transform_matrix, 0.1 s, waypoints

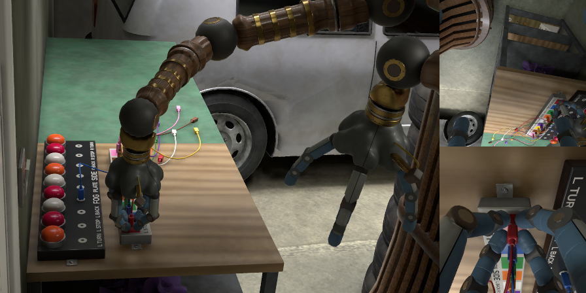R 736 -11 59, 0 -16 -99, 71 -70 11, 17, tips 0 -18 179, 18 0 179, 0 19 179, -19 -1 180. L 394 367 322, 5 -20 -98, 53 83 -15, 195, tips 0 110 179, 110 0 179, 0 -110 179, -110 0 179. Base. Camera 892 1336 885, -23 -88 -42, -97 21 10
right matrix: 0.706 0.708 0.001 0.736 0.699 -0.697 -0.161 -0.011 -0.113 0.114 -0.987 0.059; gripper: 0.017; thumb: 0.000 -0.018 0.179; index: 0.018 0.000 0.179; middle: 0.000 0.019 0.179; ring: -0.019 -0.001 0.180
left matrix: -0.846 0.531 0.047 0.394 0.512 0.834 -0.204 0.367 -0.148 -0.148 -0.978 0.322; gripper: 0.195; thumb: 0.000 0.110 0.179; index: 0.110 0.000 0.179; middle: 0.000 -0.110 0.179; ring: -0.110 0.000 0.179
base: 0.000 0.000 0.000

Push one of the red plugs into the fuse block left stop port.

right matrix: 0.706 0.708 -0.002 0.736 0.707 -0.704 -0.065 -0.012 -0.047 0.044 -0.998 0.060; gripper: 0.002; middle: -0.009 0.004 0.171; ring: -0.003 0.009 0.171
left matrix: -0.846 0.531 0.052 0.394 0.513 0.835 -0.199 0.368 -0.149 -0.141 -0.979 0.322
